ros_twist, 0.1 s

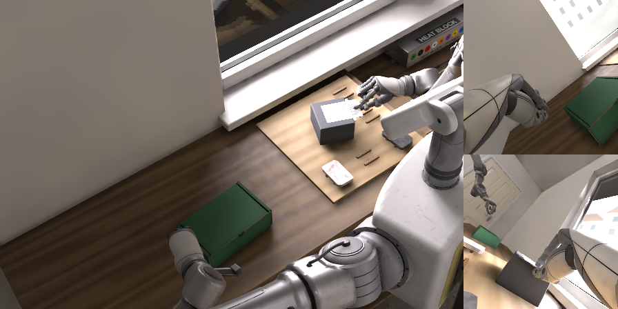R 530 -500 873, 52 64 -57, 35 45 82, 0, tips 17 39 135, 18 56 136, 7 47 80, -11 44 71. L 549 254 981, 45 -21 -86, -78 36 -50, 0, tips 17 -44 134, 25 -55 135, 7 -53 135, -11 -44 65. Base. Camera -226 805 2383, 47 -46 -75, -76 -65 -8

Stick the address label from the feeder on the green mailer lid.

right_twist: {linear: {x: 0.000, y: 0.000, z: 0.000}, angular: {x: 0.00, y: 0.00, z: 0.00}}
right_gripper: {position: 0.000}
right_thumb: {thumb_x: 0.005, thumb_y: 0.018, thumb_z: -0.007}
right_index: {index_x: 0.006, index_y: -0.015, index_z: -0.001}
right_middle: {middle_x: 0.000, middle_y: 0.000, middle_z: 0.000}
right_ring: {ring_x: 0.000, ring_y: 0.000, ring_z: 0.000}
left_twist: {linear: {x: 0.000, y: 0.000, z: 0.000}, angular: {x: 0.00, y: 0.00, z: 0.00}}
left_gripper: {position: 0.000}
left_thumb: {thumb_x: 0.000, thumb_y: 0.000, thumb_z: 0.000}
left_index: {index_x: 0.000, index_y: 0.000, index_z: 0.000}
left_middle: {middle_x: 0.000, middle_y: 0.000, middle_z: 0.000}
left_ring: {ring_x: 0.000, ring_y: 0.000, ring_z: 0.000}
cmd_vel: {linear: {x: 0.000, y: 0.000}, angular: {z: 0.00}}
